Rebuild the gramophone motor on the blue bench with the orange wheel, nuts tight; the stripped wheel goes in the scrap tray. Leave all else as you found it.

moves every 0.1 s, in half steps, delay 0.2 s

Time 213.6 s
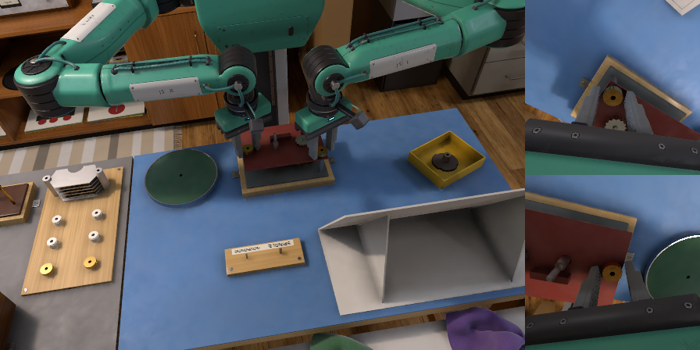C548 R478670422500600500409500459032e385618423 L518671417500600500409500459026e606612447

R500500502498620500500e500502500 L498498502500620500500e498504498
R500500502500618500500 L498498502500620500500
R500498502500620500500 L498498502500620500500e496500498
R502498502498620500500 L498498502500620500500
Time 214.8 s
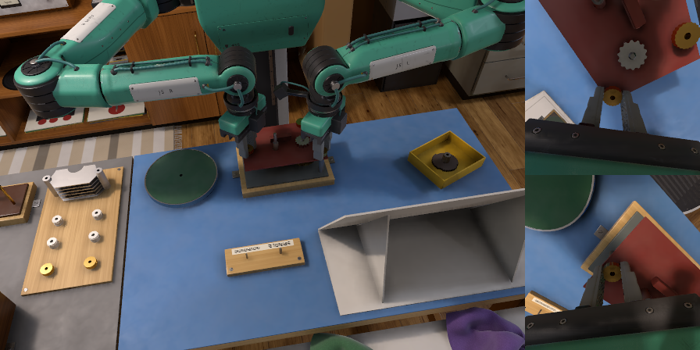C548 R478671422501600500563499578022e385619424 L518671417501600500563500578024e606613447

R500498504500618502500 L498498504502620500500e496504498
R500498504498618500500 L498498504500620500500
R500498504498620500500 L498498504500620500500e496498498
R500498504500612500500 L498498504500610500500
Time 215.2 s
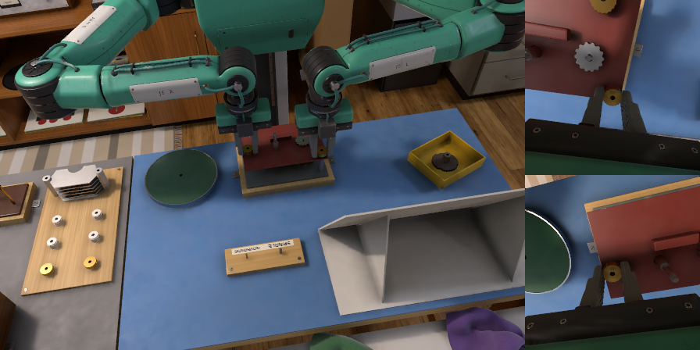C548 R478671422500600501600500499022e385619423 L518671417501600500600499499024e606613447

R501498504500570500500 L500498502500570500500
R501498504500516500512 L500498502500516500510
R501498504500454500500 L500498502500454500500
R500498504500406500500e502496498 L500500504500406500500e499500496
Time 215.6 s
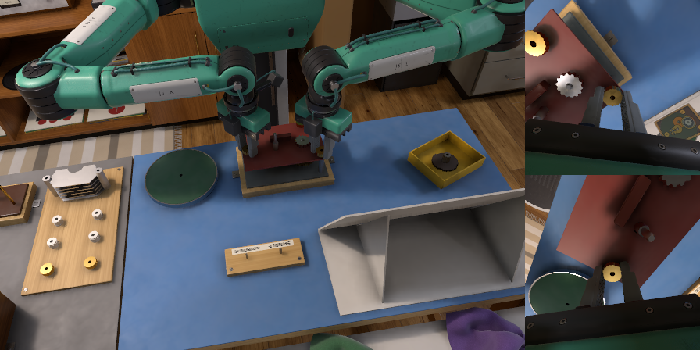C548 R478671422501600500572500431022e385620423 L518671417501600499572499431025e606613447

R498500502500384500500 L500500502500384500500
R498500500500380500500 L500498502500380500500e500494500
R500498500500380500500 L500498502500380500500
R500496502500380500500e500494500 L500498502500382500500
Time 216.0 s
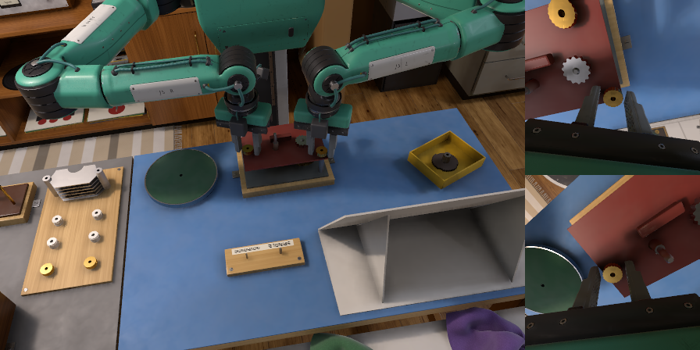C548 R478671422501600500598500481034e385619423 L518671417500600500598500482034e606613447

R500498502500380500500 L500498502500382500500
R500500502500382500500 L500498502500380500500
R500500502502382500500 L500500502500380500500
R500498502500380500500 L500498502500380498500
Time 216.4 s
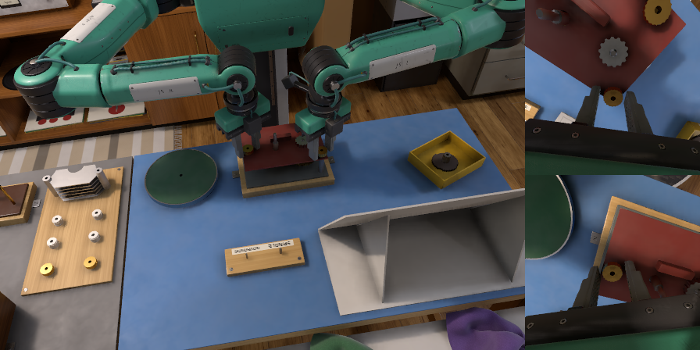C548 R478670422501600500575499566034e385619424 L517671417500600500576500565034e606612447

R502498502500380500500 L500498504500380498500e496498498
R500498502500380500500 L500498504498382500500
R500498502500380500500 L500498502498382500500e500498500
R500498502500382500500e498494500 L500498502500380500500
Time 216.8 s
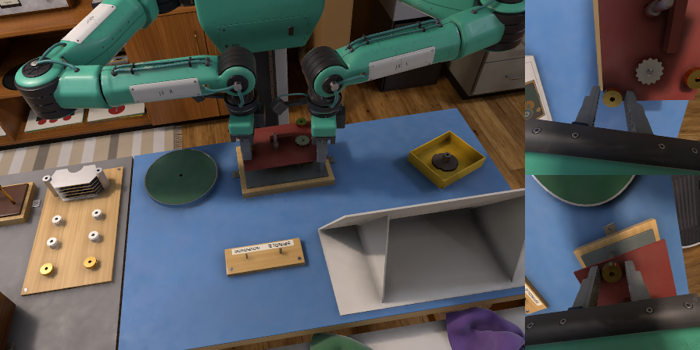C548 R478671422501600500496500600034e385619423 L517671417501600500496500600034e606613447

R500498502500382500500 L500498502500380500500
R500498502500380500500 L500498502500380500500
R500500502500380500500 L500500502500382500500e500500500
R500498500500380500500e498500500 L500498502500380500500
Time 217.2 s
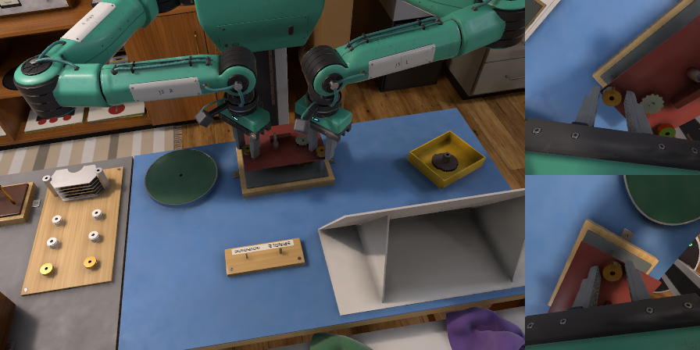C548 R478670422500600500419500559034e385618423 L517671417501600500419501559034e606612447

R500498502500382500500 L500496504500380500500
R500496502500390500500 L500496502498388500500
R500500502500430500500 L502502502500430500500
R500498500500484500466 L500500502500484500466
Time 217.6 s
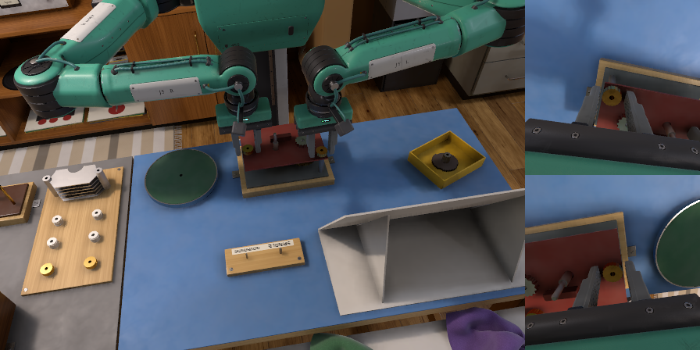C548 R478671422500600500407500464034e385618423 L517671417500600500407500464034e606611447

R500498502500546500500 L500498502500546500500
R500498504500594500500e498502500 L500498502500596500500
R500498504500616500500 L500498502500618500500e500502500
R500500504498620500500e498498500 L500498502500620502500
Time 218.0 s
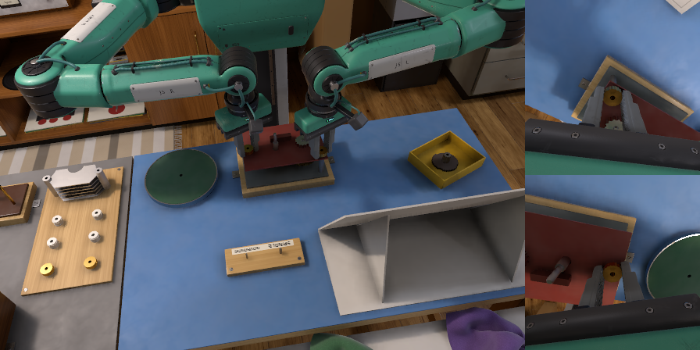C548 R478671422500600500405500468024e385619423 L518671417501600500405501468023e606612447

R500500504498620500500 L498498502500620500500
R501500504500620500500 L498498502500620500500
R501498504500620500500e500502500 L498498502500620500500e498500500
R501498504498620500500 L498498502500620500500
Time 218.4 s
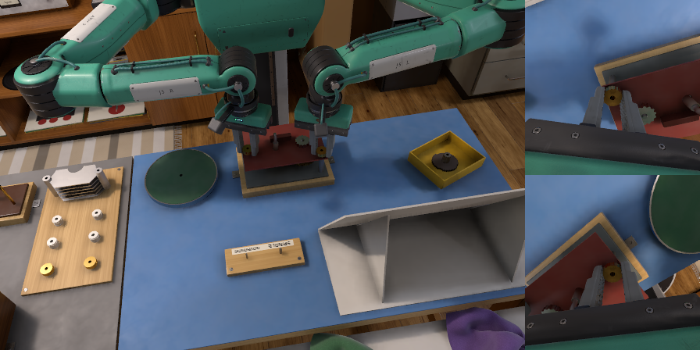C548 R478671422500600500410500544024e385618423 L518671417501600500410501544022e606612447

R501498504498620500500 L496498501502618500500
R501498504498620500500 L496498501502620500500e495502495
R501500504498620500500 L496498501500620502500
R501500504498620500500 L496498501500620502500
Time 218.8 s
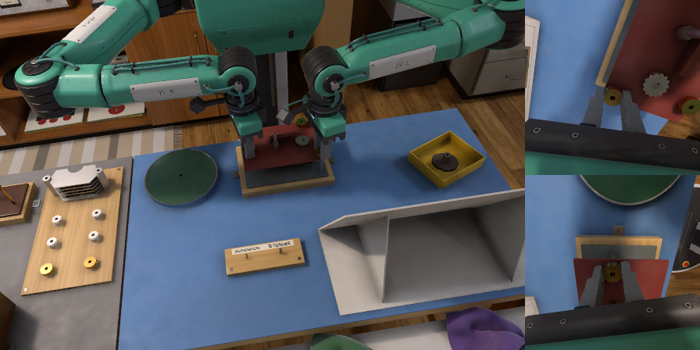C548 R478671422500600500479500598024e385619423 L518671417501600500479500598022e606612447

R502500502498618500500 L496498503502620502500
R502498502498620500500e498500500 L496498503502620502500e496500500
R502498502498620500500 L496498503502620500500
R502498502498620500500 L496498503502620500500
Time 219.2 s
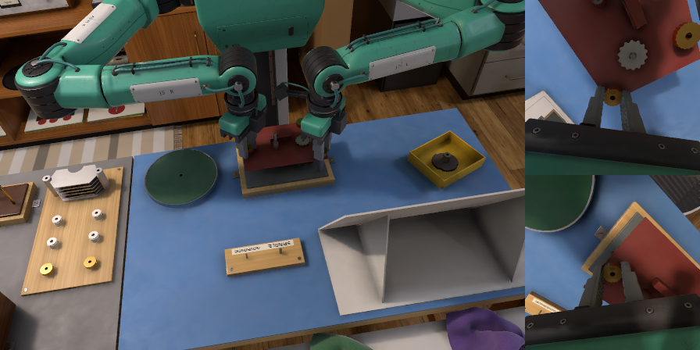C548 R478671422500600501563500578024e385619423 L518671417501600500563500577022e606613447

R502498502498618500500 L498498504502618500500e496500498
R500500502498618500500 L498498504500618500500
R500498502498620500500e500500500 L498498504502620500500
R500498502498612500500 L498498504502612500500
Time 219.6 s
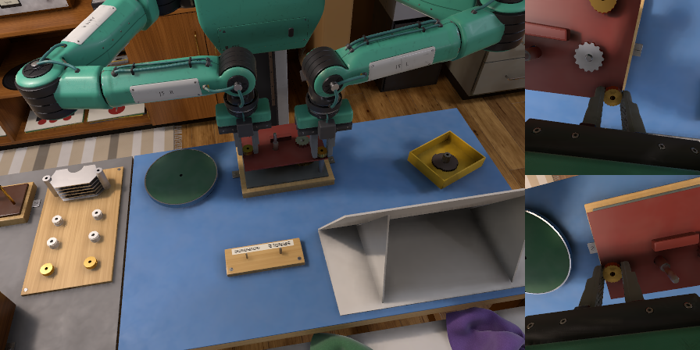C548 R478671422500600501600500499024e385620423 L518671417501600500600499499022e606613447

R500498504500570500500 L500498504500570500500
R500498504500526500500 L500498504500526502500
hold
hold
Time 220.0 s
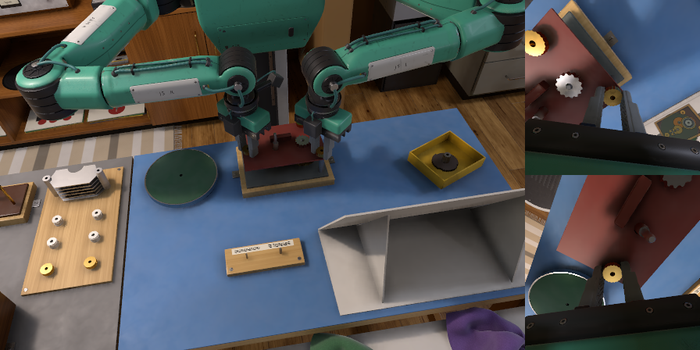C548 R478671422501600500573500432024e385620423 L518671417501600500573499432022e606613447

R500498504500448500510 L500498504500454500512
R500498504500400500500e502496498 L500498504500408500500e500496498
R500498502500382500500 L500498502500392500500
R500498500500380500500 L500498500500392500500
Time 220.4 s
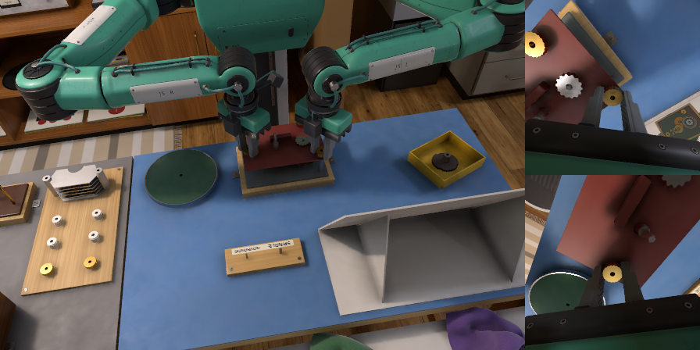C548 R478671422501600500581500441025e385620423 L517671417501600500580499440034e606613447

R500500500500380500500 L500498500500392500500
R500500502500380500500e502498500 L500498502500390500500e498496500
R500498502502382500500 L500498504500390500500
R500498502500382500500 L500498504498392500500
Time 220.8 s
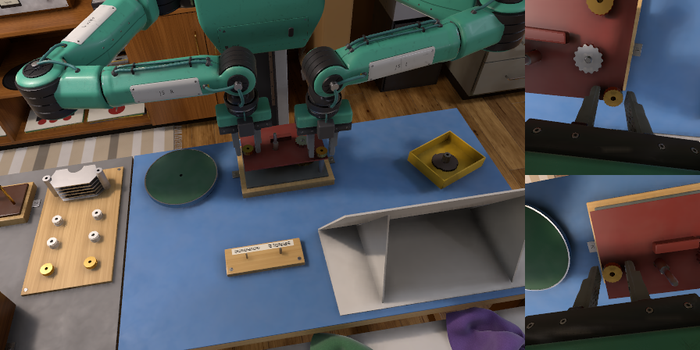C548 R478671422500600500596500526034e385620423 L517671417500600500599500517034e606613447

R500498502500380500500 L500500502498392500500
R500498502500380500500e502494498 L500498500500392500500e498498498
R500498502500380500500 L500498502500392500500
R500498502500382500500 L500498504500392500500
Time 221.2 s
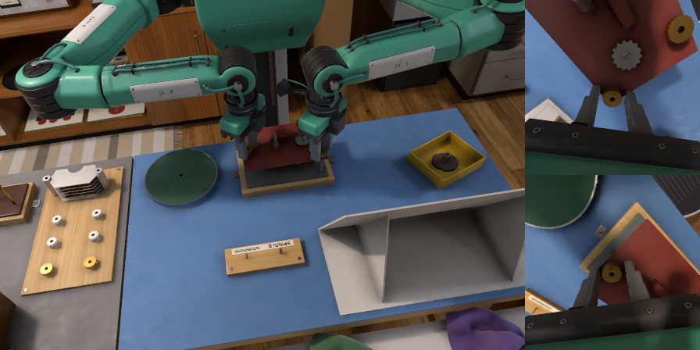C548 R478671422500600500540500592034e385620423 L517671417500600499555500584034e606613447

R500498502500382500500 L500498504500392500500e500496500
R500498502500380500500 L500498502500392500500
R500498502500380500500e500498500 L500498502500392500500
R500498500500382500500 L500498502500392500500
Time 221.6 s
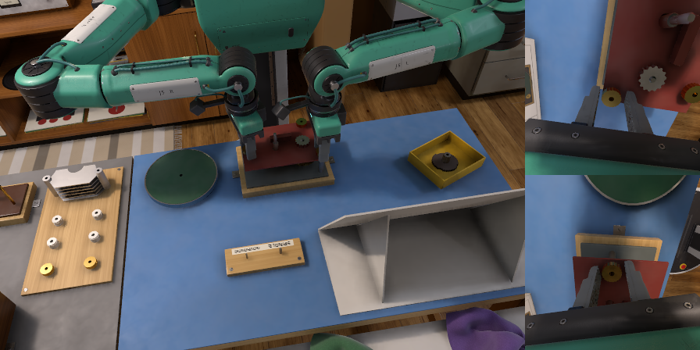C548 R478671422500600500453500588034e385619423 L518671417500600500477500597034e606612447

R500498502500382500500 L502498502500392500500
R500500502502380500500 L500500502500392500500
R500498502500380500500e502496498 L500498502500392500500e498500498
R500498502500388500500 L500498502500392500500
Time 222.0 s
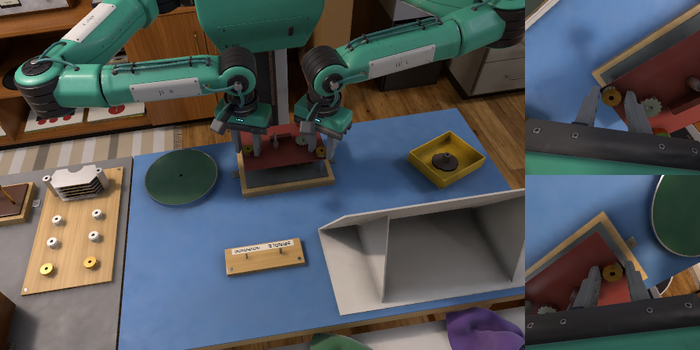C548 R478671422500600500402500519034e385619423 L518671417500600500413500550034e606612447

R500498502500430500500 L500498502500390500500
R500498502500484500466 L500498502500398500500e500496500
R500500502500546500500 L500498502500438500500
R500498502500594500500e500502500 L500498502500486500466
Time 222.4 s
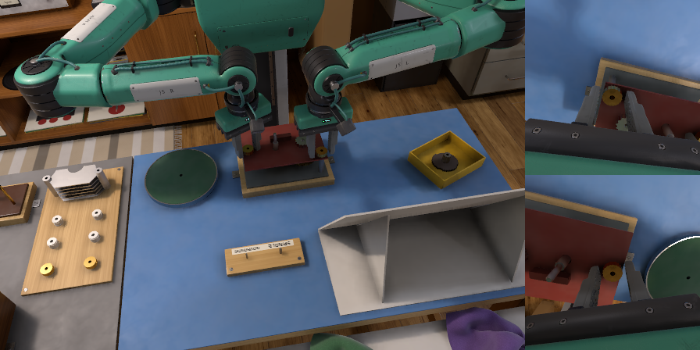C548 R478671422500600500416500446032e385618423 L518671417500600500408500462034e606611447

R500498502498616500500 L500498502500546500500
R500498502498620500500e500498500 L500500502500594500500
R500498502500620500500 L500500502500616500500
R500498502500620500500 L500500502500622500500
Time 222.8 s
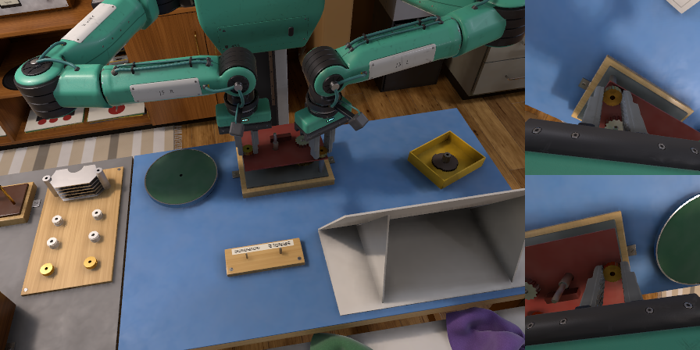C548 R478671422500600500400500501022e385619423 L518671417500600500409500459024e606611447

R500498502500620500500e504502500 L498500502500620500500e500500500
R500498502498620500500 L498500502500618500500
R500498502498618500500e500500500 L498500502500620500500
R502498502500618500500 L498500502500620500500
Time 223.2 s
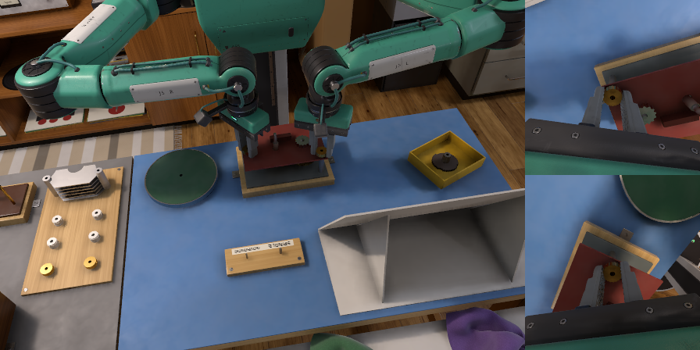C548 R478671422500600500448500585022e385619423 L518671417501600500416501554024e606612447

R501498504500620500500 L498500502502620500500
R500498504498620500500e500500500 L496500501502620500500
R500498504498620500500 L496500501502620502500
R500498504500620500500e502500498 L496500501502620502500
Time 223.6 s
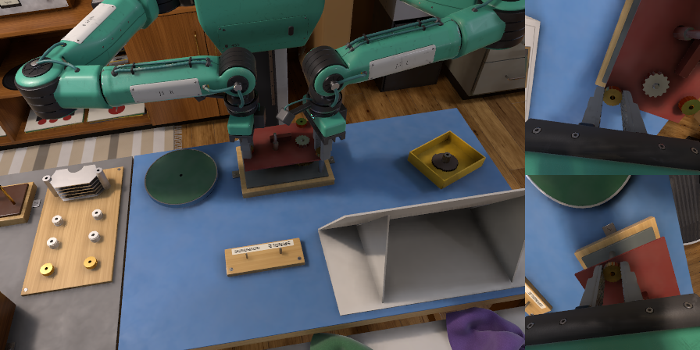C548 R478671422500600500534499594022e385619424 L518671417501600500490500599024e606612447

R501498504500620500500 L496500503500620500500e496502498
R501498504500618500500 L498498504500620500500
R501498504498618500500 L498500504502618500500
R500498504498620502500e502504498 L498500504502620500500e496502498
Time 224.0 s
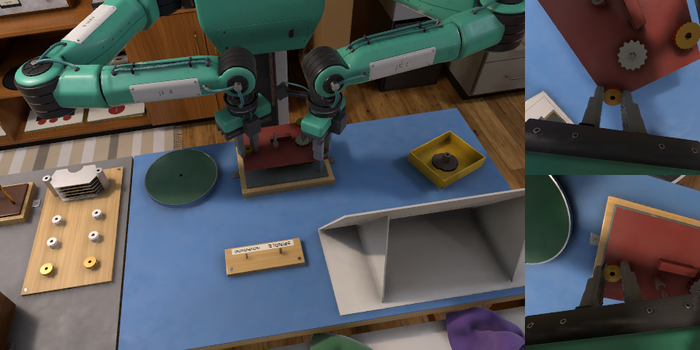C548 R478671422500600500591499542022e385619423 L518671417501600500563500577024e606613447

R500498504500620500500 L498500504502620500500
R500498504500614500500 L498500504502620500500
R500498504500572500500 L498500504502620500500e496500498
R500498502500522500511 L498500504500612500500
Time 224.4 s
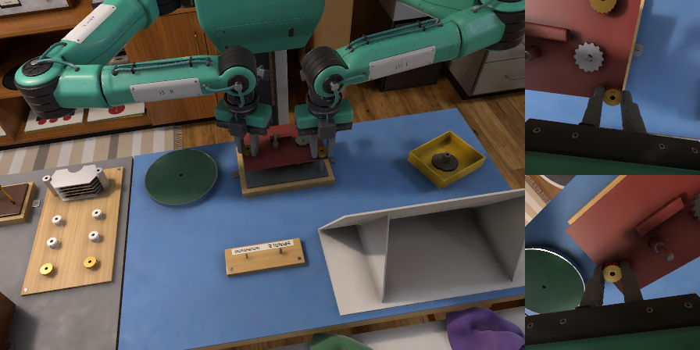C548 R478671422500600500590500457022e385619423 L518671417501600500600499499024e606613447

R500498502500468500500 L500500504500570500500
R500498502500426500500 L500498502500520502510
R498500502500408500500 L498498502500466502500
R498500502500404500500e502498500 L498498502500424500500
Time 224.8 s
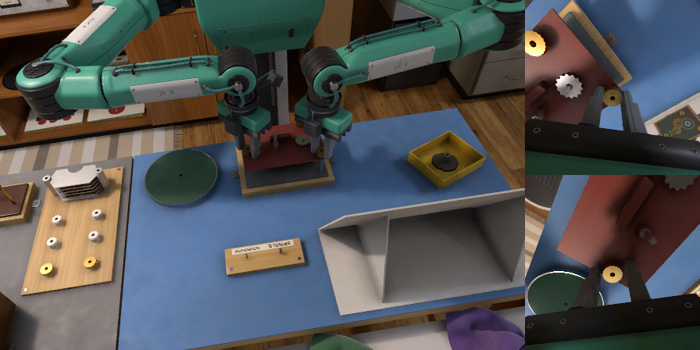C548 R478671422500600500585500447034e385620423 L518671417501600500573499432024e606613447

R500498502500402500500 L500498502500406500500
R500498502500402500500 L502498502500402500500
R500500502502404500500 L502500502500402500500e500498500
R500498502500410500500 L500498502500402500500
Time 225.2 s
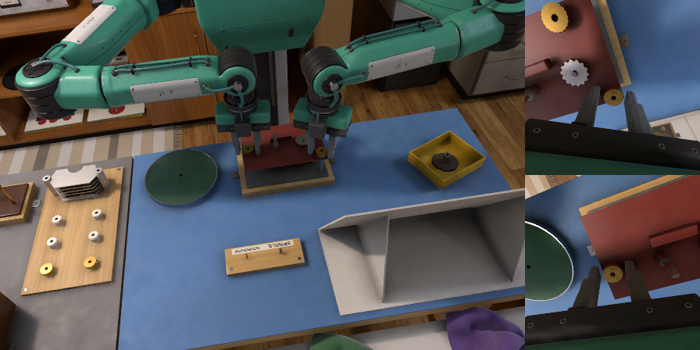C548 R478671422501600500600499508034e385620423 L517671417500600500596500471034e606613447

R500498502500444500500 L498498502500404500500
R500498502500486500466 L500498502500410500500
R500498502500532500500e500494500 L500498502500442500500
R500498502500568500500 L500498502500486500466
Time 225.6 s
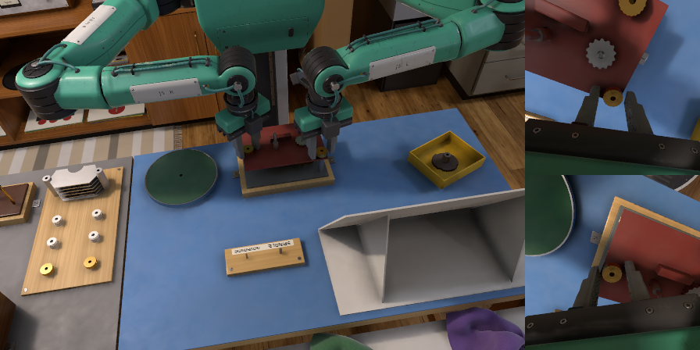C548 R478671422501600500578499563034e385620423 L517671417500600500590500543034e606613447

R502498502498586500500 L500500502500534500500
R502498502498588500500 L500500502500570500500
R502498502500588500500e502500498 L500500500500584500500e496498498
R502498502500584500500 L498500502500588500500
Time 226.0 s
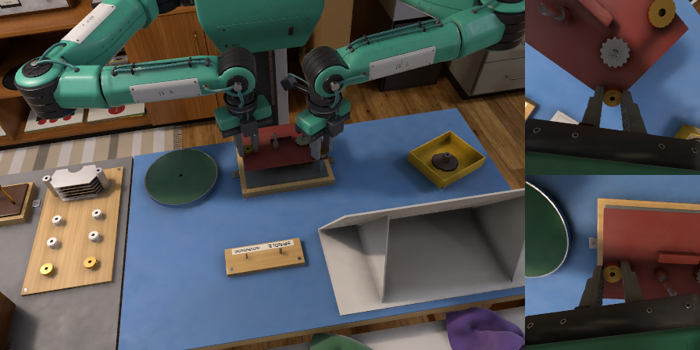C548 R478671422500600500596500527023e385620423 L518671417500600500583500555023e606613447

R500498502500554500500 L498500502500590500500
L498500502498586500500
R500498502 L498498502498556502500
hold
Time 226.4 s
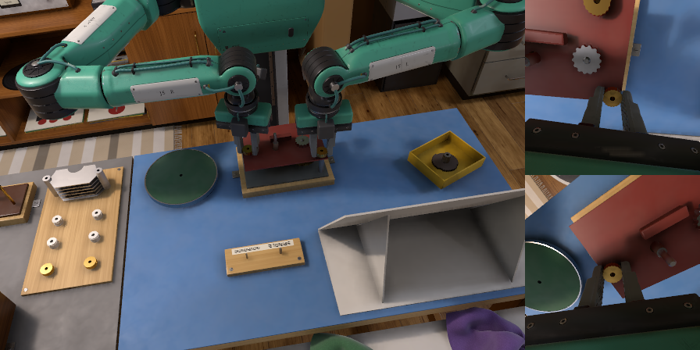C548 R478671422500600500597500474024e385620423 L518671417501600501600499497024e606613447

L498498502500506500500
hold
R500498502500506500500 L498498502500506500500
R500498502500532500500 L498498502500530500500e496498498
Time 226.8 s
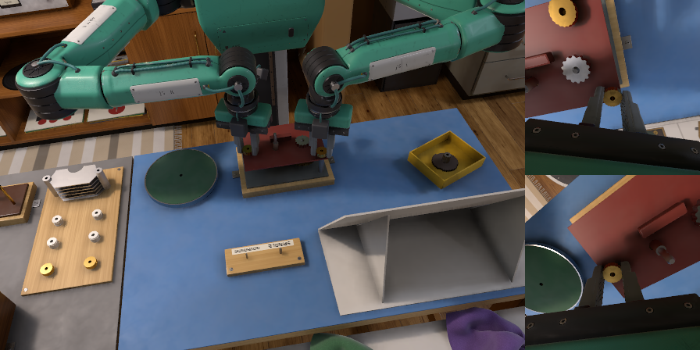C548 R478671422500600500596500473024e385620423 L518671417500600500596500472024e606614447

R500498502500554500500 L498498502500554500500
R500498502498540500500 L498498502500542500500
R500498502498514500500
R500498502500504500500
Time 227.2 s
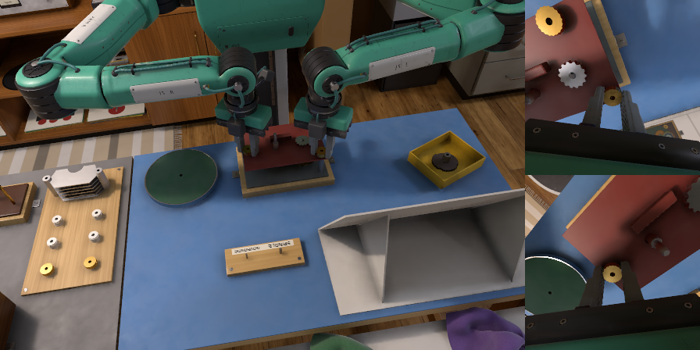C548 R478671422500600501588500453023e385620423 L518671417501600500588499453023e606613447

hold
R500498502500502500522 L500498504500504500522
hold
hold
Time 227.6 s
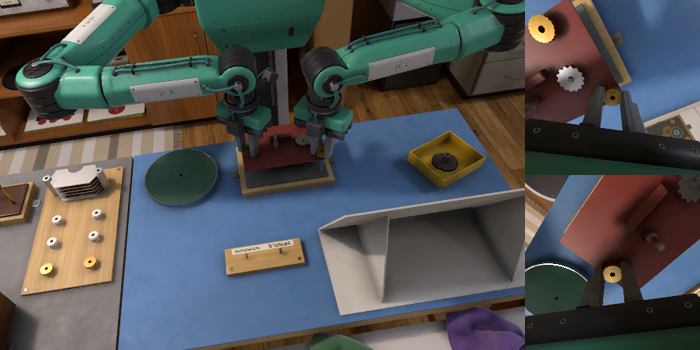C548 R478671422501600500585500447022e385620423 L518671417501600500585499448024e606613447

hold
hold
R500494502 L500494500
R500484502 L500486502
